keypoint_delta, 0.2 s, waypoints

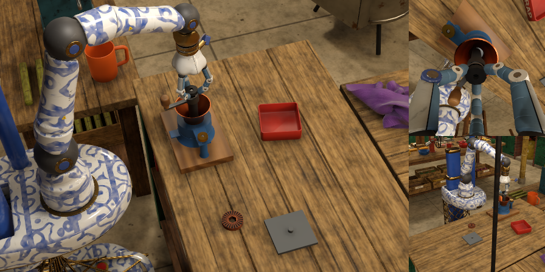R -103 1291 1343, 0 100 0, 49 0 -87, 28, tips 0 -24 146, 19 10 146, -18 10 146. Base. Camera 2295, -4 74 67, 100 5 0

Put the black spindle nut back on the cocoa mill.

R500500500525500491475500509t500511496i488493494m511490494 B500500500
